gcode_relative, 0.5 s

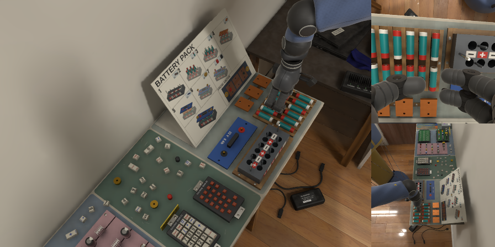R 774 -178 122, -3 5 -100, -49 87 5, 19, tips 0 -21 159, 15 20 160, -15 20 160. Base. Camera 227 318 1092, 53 -15 -83, -40 -91 -9

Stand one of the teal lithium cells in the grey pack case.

G91 G1 X93.8 Y-75.7 Z-46.5 A4.8 B2.5 C0.2 S19.0
